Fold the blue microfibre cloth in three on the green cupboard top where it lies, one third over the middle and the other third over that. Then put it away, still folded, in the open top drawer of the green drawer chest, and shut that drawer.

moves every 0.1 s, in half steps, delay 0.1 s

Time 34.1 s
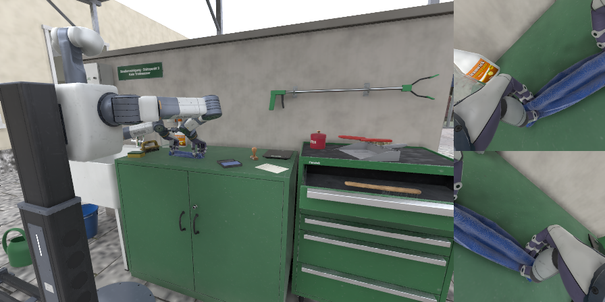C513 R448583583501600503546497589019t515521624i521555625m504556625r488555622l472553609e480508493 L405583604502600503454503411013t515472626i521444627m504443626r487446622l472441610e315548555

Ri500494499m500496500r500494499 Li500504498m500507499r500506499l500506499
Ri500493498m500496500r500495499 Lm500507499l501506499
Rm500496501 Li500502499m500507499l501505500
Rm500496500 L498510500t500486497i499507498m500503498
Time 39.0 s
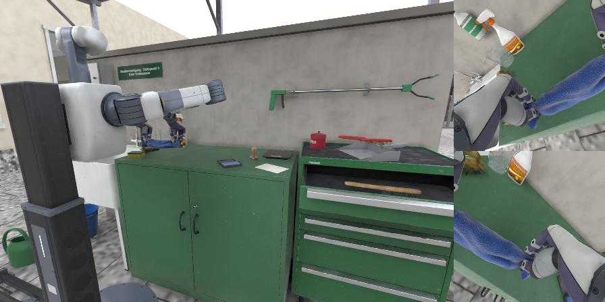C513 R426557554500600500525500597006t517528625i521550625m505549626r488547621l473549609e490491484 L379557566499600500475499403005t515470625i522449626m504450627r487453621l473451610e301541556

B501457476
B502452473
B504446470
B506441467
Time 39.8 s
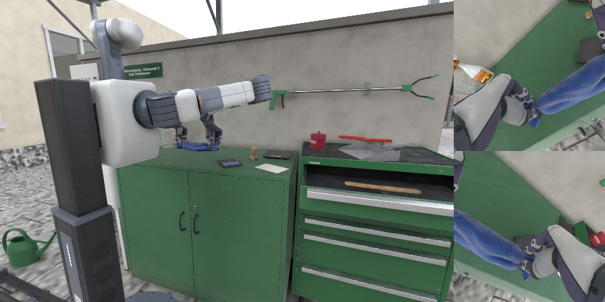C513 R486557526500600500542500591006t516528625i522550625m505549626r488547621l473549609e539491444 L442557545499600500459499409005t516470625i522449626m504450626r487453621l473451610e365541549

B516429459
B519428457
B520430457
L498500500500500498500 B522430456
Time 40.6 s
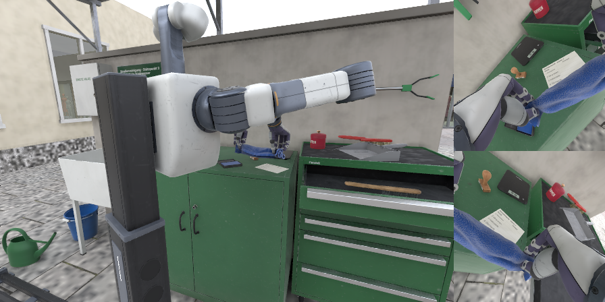C513 R563557483500600500562500578006t515528625i522549625m505549626r488547621l473549609e595491391 L525557512499600500438500422005t517469625i522448626m504451626r487453621l473451610e451541535

B528444460
B528448463
B527453465
B526458467
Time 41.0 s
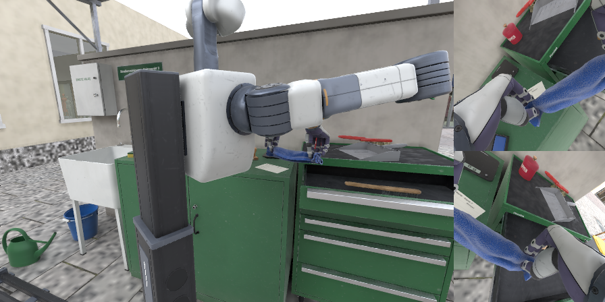C513 R595557461500600500571500571006t515528625i522549625m505550626r488547621l473549609e615491368 L561557494499600500430500429005t518469625i522448626m504451626r487453621l473451610e489541527

B524462469
B522466472
B521471475
B519476478
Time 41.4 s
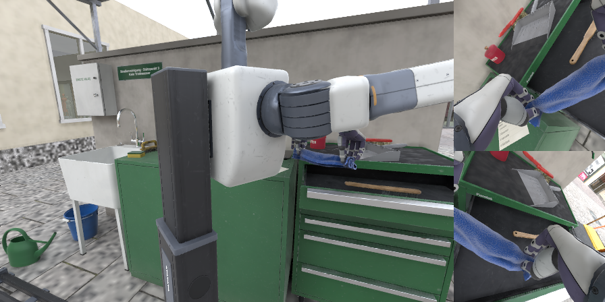C513 R617557445500600500576500565006t514528624i522549625m505550626r487547621l473549609e629491351 L585557481499600500424500435004t518469625i522448626m504451626r487453621l473451610e516541520

B516480482
B512484486
B509488489
L496498500 B507492492
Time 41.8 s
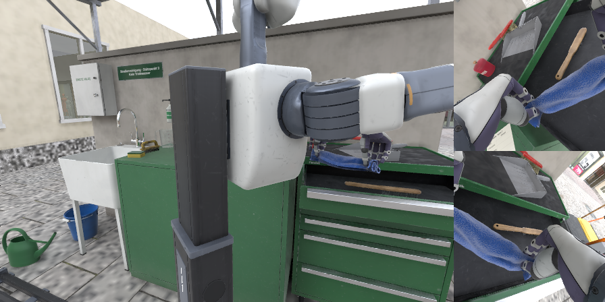C513 R629557436500600500580500561006t514529624i522549625m505550626r487548621l473549609e635491342 L599557473499600500421500439004t519469625i522448626m504451626r487453621l473451610e530541516

hold
hold
hold
hold
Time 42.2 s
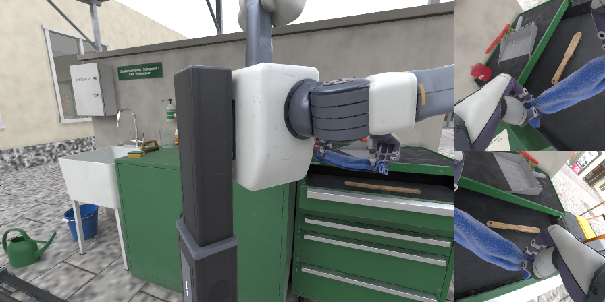C513 R631557434500600500580500560006t514529624i522549625m505550626r487548621l473549609e636491341 L602557472499600500420500440004t519469625i522448626m504451626r487453621l473451610e532541515

hold
hold
hold
hold
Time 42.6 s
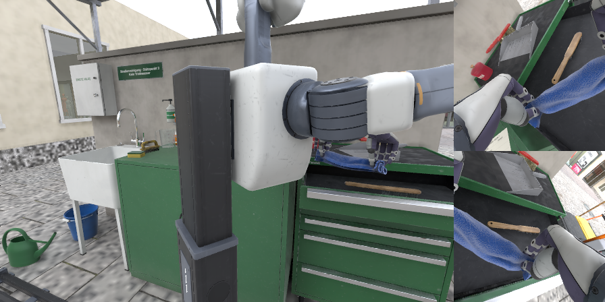C513 R631557434500600500580500560006t514529624i522549625m505550626r487548621l473549609e636491341 L602557472500600500420500440004t519469625i522448626m504451626r487453621l473451610e532541515

hold
hold
hold
hold
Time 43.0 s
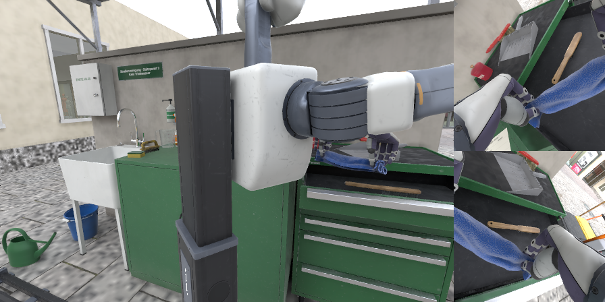C513 R631557434500600500580500560006t514529624i522549625m505550626r487548621l473549609e636491341 L602557472500600500420500440004t519469625i522448626m504451626r487453621l473451610e532541515

hold
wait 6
R502502500500498500500 L500502498500498500500
R512510505500488500500 L498510492500490500500e510494497
R522520507498478502500 L499520484498478502500e522490493
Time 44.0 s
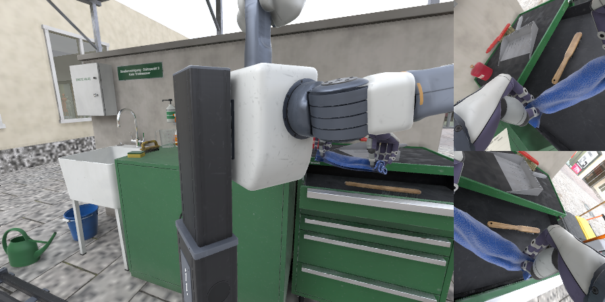C513 R631557434500600500579500561006t514529624i522549625m505550626r487548621l473549609e636492341 L602557472500600500421500439004t519469625i522448626m504451626r487453621l473451610e533541515

R531526510498472502500 L499526478498472502500e531486490
R535530510500470502500 L500530474498470502500e535482490
R535534512500470502500 L500532474498470502500e537468492
R533536512498468502500 L500538474498470502500e538458494
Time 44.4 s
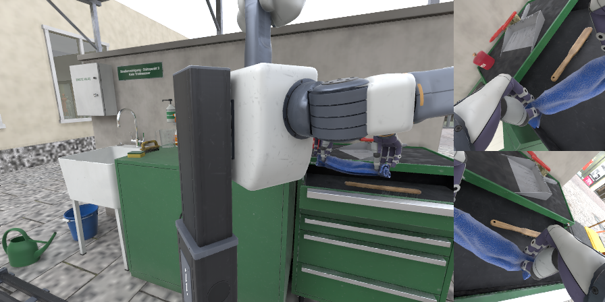C513 R637562436499600499566501575006t515528625i522549625m505550626r487548621l473549609e637496338 L601562467499600499434498425005t518469625i522448626m504451626r487453621l473451610e539537513

R533542514498468502500 L500542474498468502500e541462488
R533550516498468502500 L500550472498468502500e541474482
R531564518498468502500 L504564470496468502500e540488474
R527576518498468502500m500486492 L506576470496468502500e538498472
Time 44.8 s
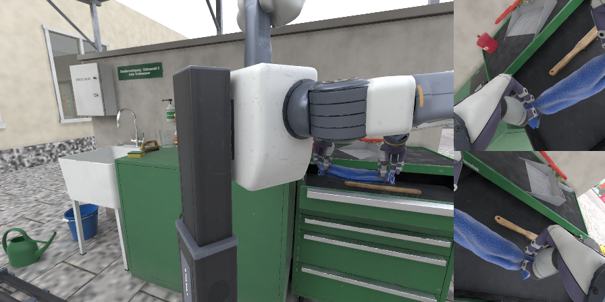C513 R644572439498600497548504588006t516528625i522549625m505550626r487547621l473549609e637500340 L601572461499600497452497413005t517469625i522448626m504451626r487453621l473451610e547531510

R517574511498478502500 L503572480498478502500e527498480
R508564506 L501562490498490502500e515496489
R502552502 L500552498e508488496
R500546500 L500546500e506488498
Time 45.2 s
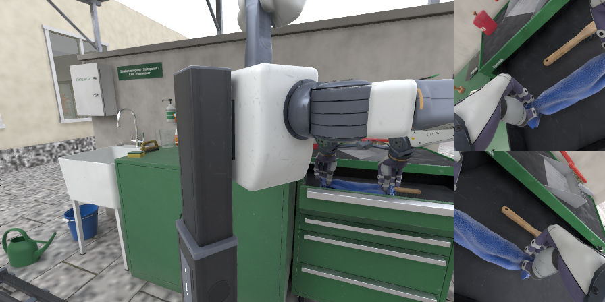C513 R647586441498600495536506593006t516528625i521550625m503549626r488547621l473549609e638507344 L602586458498600495463495407005t516469625i522448626m504450627r487453621l473451610e551530507

R500538500 L500538502e504496498
R500532500500498498500t504543481m502487493 L500532500500500500500t504456479i496526487
R500520500t502532488i498489495m501497497r499508502l497508502 L500518500t502468487i498513494m501503496r499492502l498493501
Rt500506498i500512501m500517500r499522502l497522502 Lt500495497i499490500m500481501r499478502l497478502
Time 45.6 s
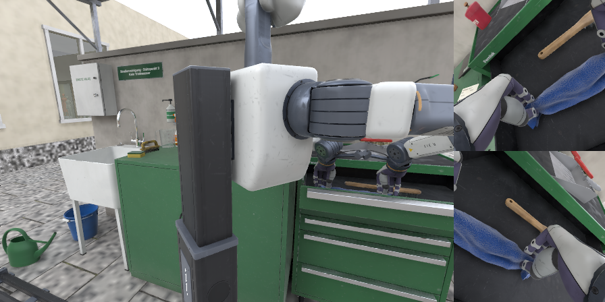C513 R647593442498600495536505593006t516529625i521550625m503549626r488547621l473549609e638511345 L602593458498600495463495407005t516469625i522448626m504450627r487453621l473451610e552530507

Rt499485500i500527500m500528500r499531501l499530501 Lt499517500i500473500m500474500r499472501l499470500
Rt499479500i501526500m501525500r500523500 Lt499524500i499473498m500474499r500474500
Rt499478499i500524497m501520498r501510498 Lt499525499i499477497m500482497r502486498
Rt499491499i500515497m501516497r501506498l502507498 Lt500511499i499491499m500492499r502492499l502493499
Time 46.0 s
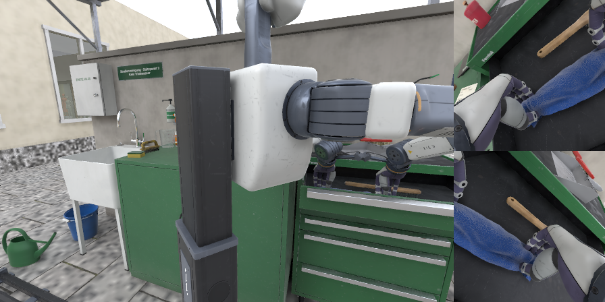C513 R647594441499600495536505593045t515516625i521576626m504576626r487577623l471579611e638511345 L602593458498600495463495407047t515484625i521422626m504423626r486423623l471422610e552530507

Rt500499500i500509498m501512498 Lt500501499i500499500r501497499
R500498500i500502500 L500498500
R500488500t500506500i500495501m500499501r500498500l500497500 L500488500t500497500
R500474500t501512499i500490501m499494501 L500474500e508470502
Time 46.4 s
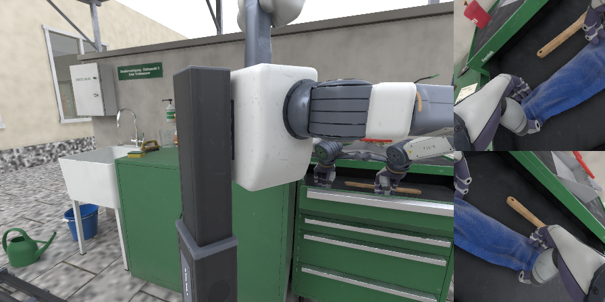C513 R647593441499600495536505593061t515511624i521586624m505589624r487581621l473583609e638510345 L602593458498600495463495407056t515489624i521418625m504418626r488418622l473417610e552530507

R500462500t501519497i500487500m499491500 L500462500e514452501
R500454500t501519497i500489500m500491500r500497500l500498500 L500454498e516436503
R498442496t499491501i500504501m500498501r500503500l500504500 L498442494e518426499
R496428492t499484502i500508501 L496428492e518408497
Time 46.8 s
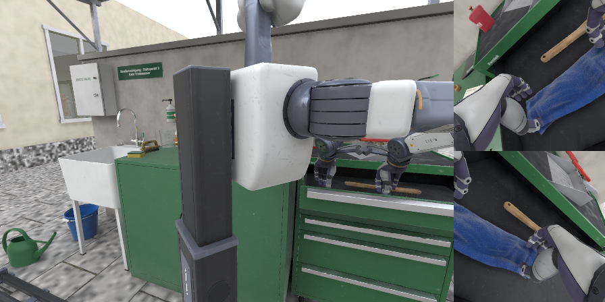C513 R647585441499600495536505593030t516530622i521572625m504579624r487578621l472579609e638505343 L602585458498600495463495407055t515488624i521418625m504418626r488418622l473417610e555518507

R497424488 L497424490
R495428488e497478484 L497428490e511406491
R496456492e497476486 L496456492e509430488
Re498482496 Le504460492
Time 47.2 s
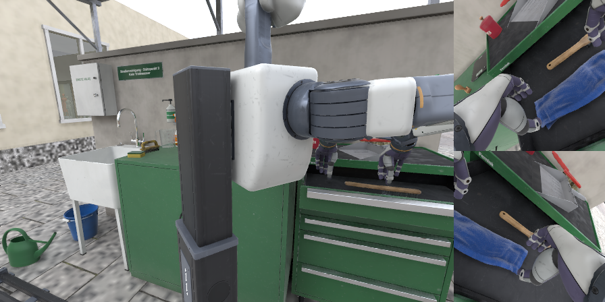C513 R646571439499600495536505593053t515513624i521581626m504581625r487581621l472584609e637499339 L601571456499600495463495407055t515488624i521418625m504418626r488418622l473417610e557501506

R500500500
hold
hold
hold
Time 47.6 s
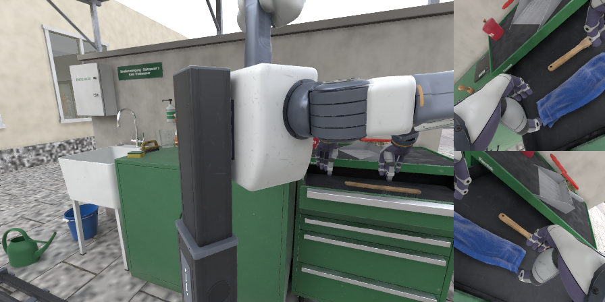C513 R646570439499600495536505593053t515513624i521581626m504581625r487581621l472584609e637498339 L601570456498600495463495407055t515488624i521418625m504418626r488418622l473417610e557500506

hold
L500500498
hold
hold
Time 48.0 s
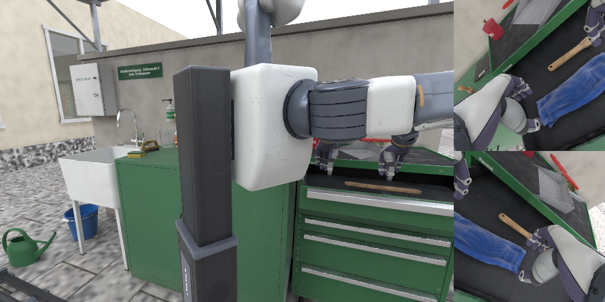C513 R646570439499600495536505593053t515513624i521581626m504581625r487581621l472584609e637498339 L601570455498600495463495407055t515488624i521418625m504418626r488418622l473417610e557501506

hold
R484500473496500502500t500507500i500494500m500494500r500494500l500495500 L496488502e498488500
R467498444492500504500t500513500i500488500m500488500r500488500l500489500 L490478501e494468502
R455496421490500505500i500488500m500488500r500488500l500489500 L486470501e492454500
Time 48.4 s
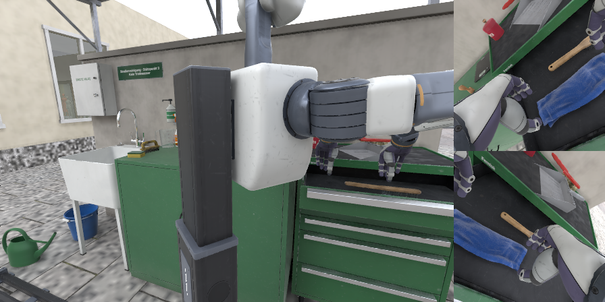C513 R643570434498600492535508593042t515518624i521576626m504575625r487576621l472579610e636497335 L600568456498600495463495407055t515488624i521418625m504418626r488418622l473417610e557498506

R449496415490500505500t500503500i500498500m500499500r500494500 L484468499e492464500
R445494411488498505500t501515497i500492498m500496499r500496500l500495500 L486466501e490472503
R445496409488498505500t500502500i500496500m500497500 L486468503e488476505
R447498411490498505500t500502500m500495500 L484470503e488466501
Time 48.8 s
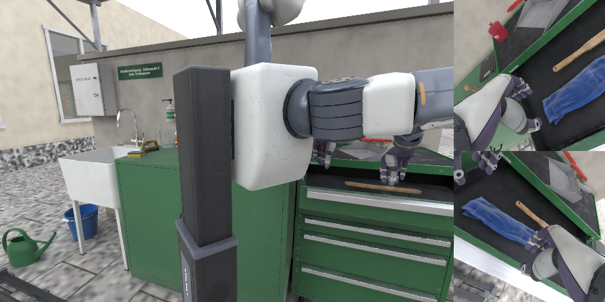C513 R632569416494599485534516593021t515531623i521566625m504569625r487568621l472570610e633495321 L597562456498600495463495407055t515488624i521418625m504418626r488418622l473417610e554491506

R449500411492500504500t501507498i500495499m500497499r500499500 L484472503e486456499
R451506409t500498501i500499500m499500500 L482476501e488462497
R453518411t500498501i500501500m500500501 L480480501
R457536417m500500501 L478486501
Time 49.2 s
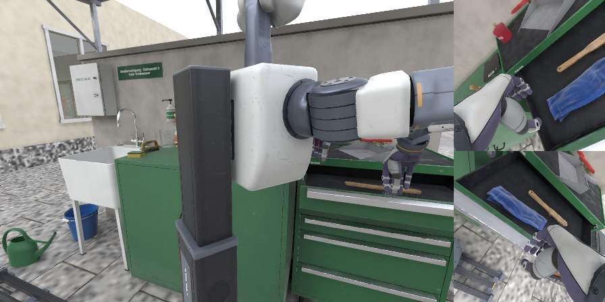C513 R622570398493598482534519592021t515529624i521565625m504567625r487567621l472569610e626497304 L594557456498600495463495407055t515488624i521418625m504418626r488418622l473417610e552484507

R462554428 L480490501
R478568459 L488494501
R495572490 L496496502
R507558516
